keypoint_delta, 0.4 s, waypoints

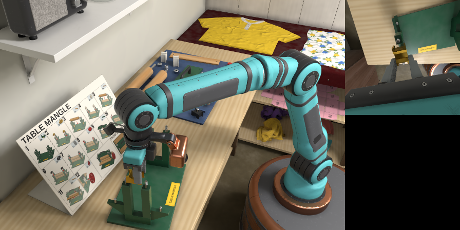R -82 709 649, -1 100 0, 21 0 98, 29. Base. Camera 934, 1 61 79, 100 -1 0

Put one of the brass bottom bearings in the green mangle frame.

R500529499502501505501501496 B500500500
